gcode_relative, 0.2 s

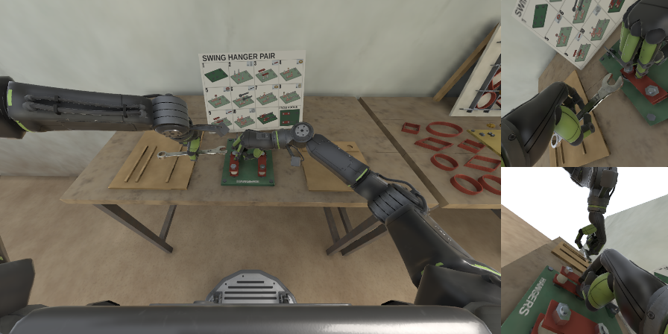R 491 46 44, 2 62 -79, 1 79 62, 0, tips 21 44 80, 17 48 125, 6 44 75, -10 40 66, -22 38 60. L 478 179 72, -7 17 -98, -100 -2 7, 4, tips 21 -33 107, 18 -58 107, 7 -45 62, -10 -43 56, -22 -42 50. Base. Head 0 50. Camera 97 0 463, 64 0 -77, 0 -100 0

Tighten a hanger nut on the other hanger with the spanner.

T2 G91 G1 X1.1 Y-0.1 Z-19.5 A0.0 B0.0 C0.0 S0.0
